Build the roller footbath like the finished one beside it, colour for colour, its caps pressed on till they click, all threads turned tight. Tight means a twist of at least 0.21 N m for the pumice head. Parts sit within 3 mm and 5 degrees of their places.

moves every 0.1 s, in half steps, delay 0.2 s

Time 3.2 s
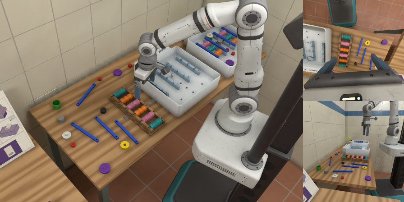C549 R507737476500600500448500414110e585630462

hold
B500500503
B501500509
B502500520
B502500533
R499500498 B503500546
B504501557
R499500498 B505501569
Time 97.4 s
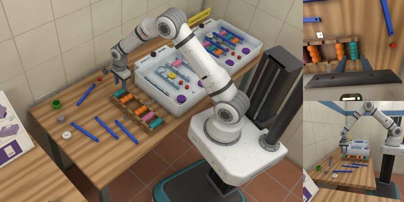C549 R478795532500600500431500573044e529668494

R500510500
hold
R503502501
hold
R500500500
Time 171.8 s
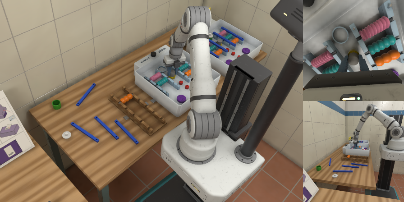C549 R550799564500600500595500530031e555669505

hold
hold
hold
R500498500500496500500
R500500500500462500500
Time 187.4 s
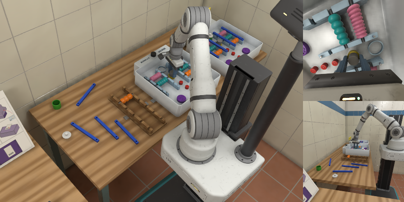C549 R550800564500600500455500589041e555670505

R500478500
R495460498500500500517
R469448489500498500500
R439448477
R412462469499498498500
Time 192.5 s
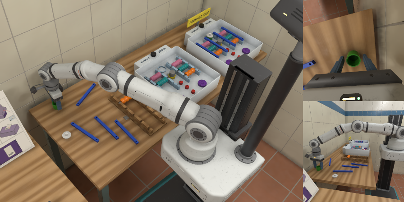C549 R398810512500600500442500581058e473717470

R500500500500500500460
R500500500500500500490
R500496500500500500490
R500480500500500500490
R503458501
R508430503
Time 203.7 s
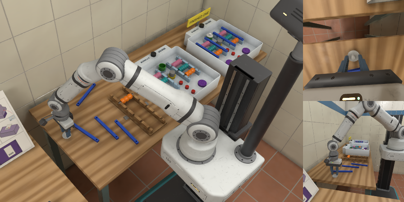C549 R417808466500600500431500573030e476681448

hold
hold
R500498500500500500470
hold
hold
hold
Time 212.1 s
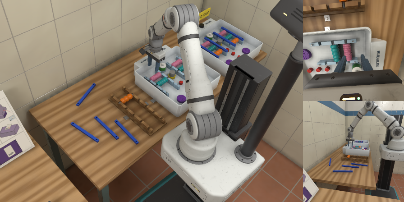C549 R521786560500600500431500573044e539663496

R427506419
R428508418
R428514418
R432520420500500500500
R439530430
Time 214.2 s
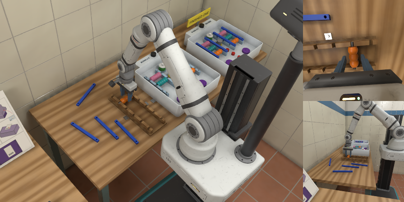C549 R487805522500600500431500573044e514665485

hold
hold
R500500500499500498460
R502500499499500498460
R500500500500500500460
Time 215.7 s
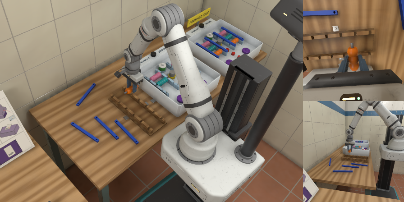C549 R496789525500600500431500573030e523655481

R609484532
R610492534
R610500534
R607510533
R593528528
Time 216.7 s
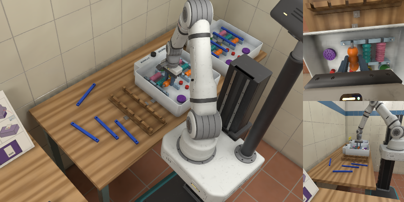C549 R544793539500600500431500573030e551654491

R500506500
hold
hold
hold
R499500498
R500504500
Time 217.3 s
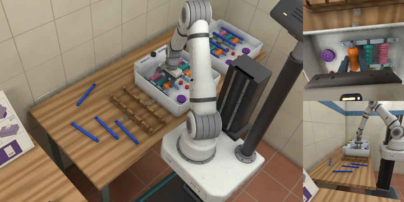C549 R544796539500600500431500573030e550657493

R500508500
R501510502500502500500
R500510500
R500510500
R500510500
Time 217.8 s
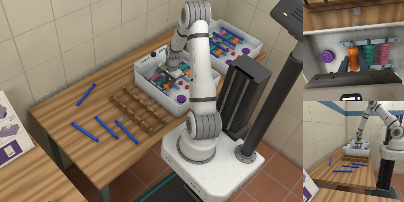C549 R544797539500600500432500573030e550658494

R500510500
R500508500
R500508500
R500510500
R500510500
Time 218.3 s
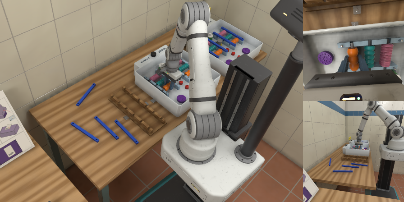C549 R544800539500600500432500573030e550659496

R500508500
R500506500
hold
hold
R500500500
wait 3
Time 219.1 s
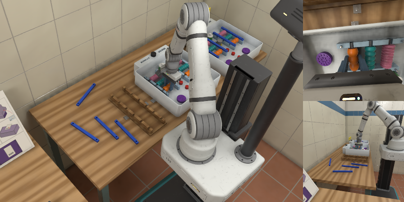C549 R544801539500600500432500573030e550661497

R500500500500500500510
R500500500500500500507
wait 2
R500492500
R500474500
R495454494500496500500
R484434481500488500500
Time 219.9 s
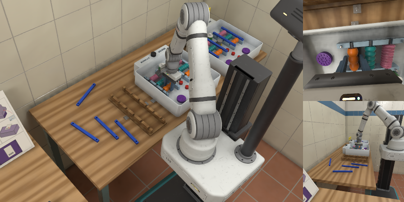C549 R544801539500600500432500573037e550660497

R467432467500478500493
R456454453500468500500
R447480446500462500500
R447494444498460501500
R447498444498460501500
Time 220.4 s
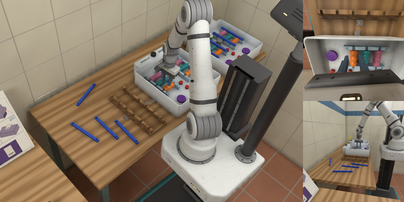C549 R538787533500600500422500562030e548650485

R446500442500460500500
R446502442500460500500
R447500444500460500500
R448500443498462501500
R447500442498462501500
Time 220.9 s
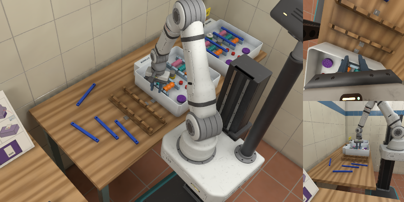C549 R523787518500600500404500529030e539646477

R447502444498460501500
R447504444500460500500
R447506444501460502500
R446506442499460503500
R447508444498462501500
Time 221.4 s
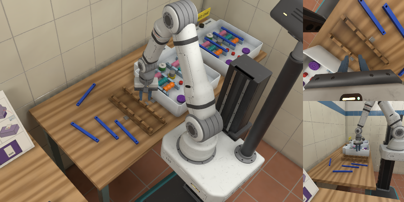C549 R509787503501600500400501493030e530645470

R447514444500462500500
R446518442500460500500
R447524442498460501500
R450534447498462501500
R453550452500466500500
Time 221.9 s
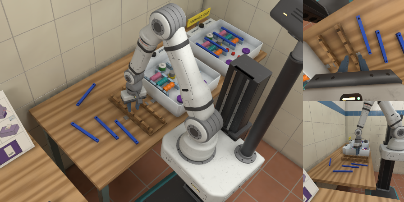C549 R495790488500600500409500458030e520646463

R463558463500474500500
R480550479500486500500
R495534494
R500520500
R500510500
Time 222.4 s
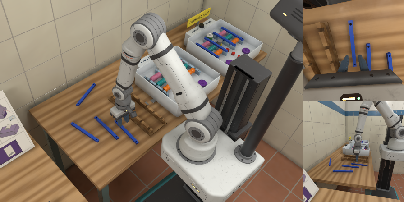C549 R484802477501600500424501436030e505655462

R500504500
R500502500
hold
hold
hold
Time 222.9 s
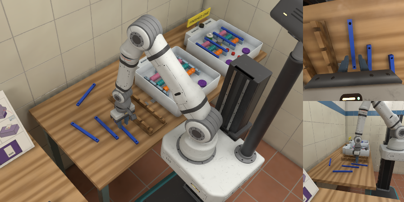C549 R484805477500600500424500436030e503657463

R503512501
R502526504
R501534502
R500532500
R500522500
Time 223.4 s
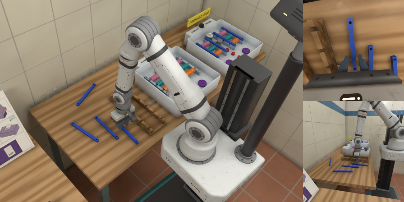C549 R484809478500600500424500436030e501659465

R500512500
R500506500
hold
hold
R500500500500500500470
hold
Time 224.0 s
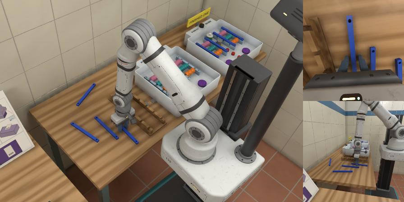C549 R484813478500600500424500436030e498663467

hold
hold
hold
hold
R500498500
R500480500
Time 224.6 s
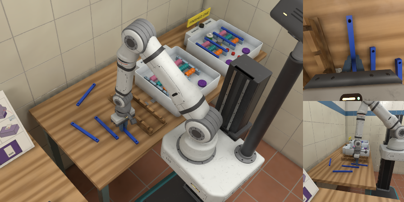C549 R484813478500600500424500436013e498663467

R505458504
R515434520
R527420535498498501500
R542424555
R553436567
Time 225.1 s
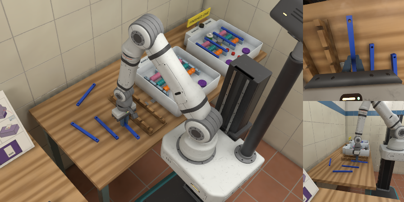C549 R486803480500600500424500435013e504657465

R558450578
R563458582502498499500
R565468586
R565474588
R566480590
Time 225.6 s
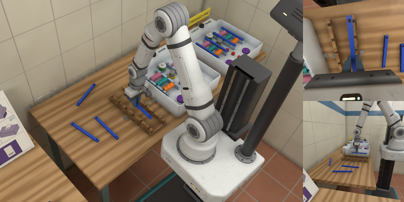C549 R501788499499600500425499434013e524646468

R568484589
R568486589500498500500
R566488590
R566492590
R568494589501498497500
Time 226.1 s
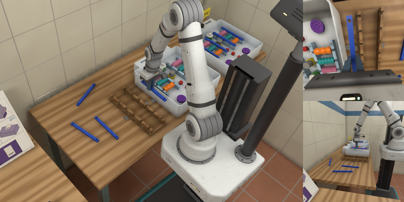C549 R519783523499600499425499434013e537646476

R568496589
R566496590
R566498590
R568498589502498499500
R568500589
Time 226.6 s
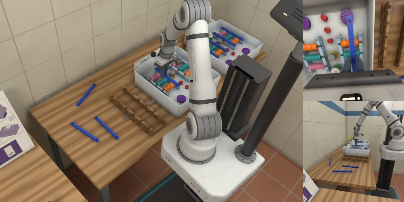C549 R537782546500600499426500433013e547651487

R568500589
R566504590
R566506590500498500500
R568512589
R566518585
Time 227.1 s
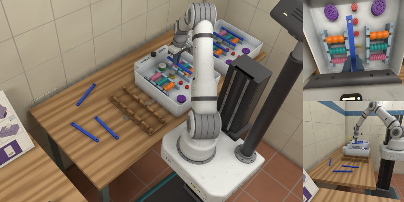C549 R555782570500600499427500432013e557662499

R557530576
R545538562
R528538537
R509532513
R499520503
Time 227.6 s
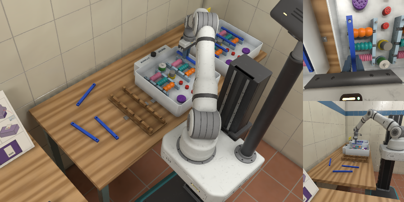C549 R571789590500600499427499432013e565679511

R497512499
hold
R499502498
R500500500
hold
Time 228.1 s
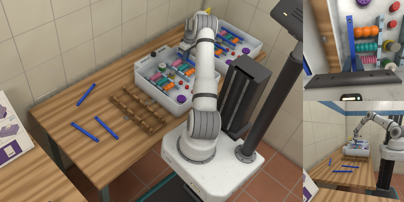C549 R571794590500600500427500431013e566684513

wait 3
R500504500
R500508500
R500510500
R500508500
R500508500
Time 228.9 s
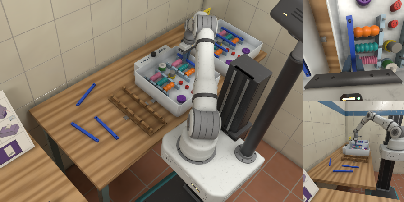C549 R571795590500600500427500432013e566684514

R500510500
R500510500
R500508500
hold
R500504500
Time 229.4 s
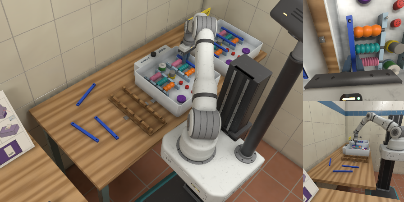C549 R571797590500600500427500432013e566686514

hold
hold
R500500500
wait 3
R500500500500500500510
R500500500500500500508
hold
hold
R500492500
R499476498
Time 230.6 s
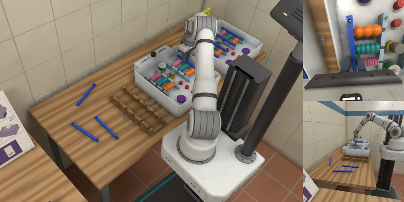C549 R571797591500600500427500431021e566686514

R487458493500502500509
R458446484500510500500
R428450474500518500500
R407468464500522500500
R398484460500526500500
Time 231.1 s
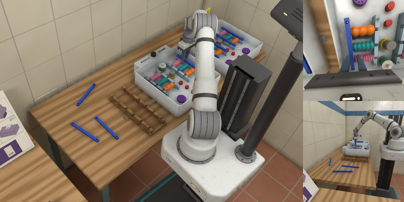C549 R568790589500600500425500434027e564680512

R396494459500526500500
R397498461500526500500
R396500459500526500500
R396498459500526500500
R396500459498526501500
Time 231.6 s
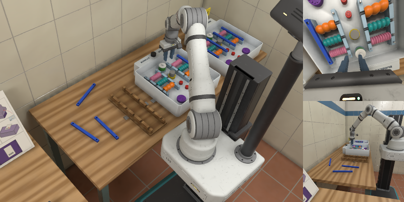C549 R541785579500600500412500452030e550671505

R396500459498526501500
R397500461500526500500
R396500459500526500500
R396502459501526502500
R397502461501526502500
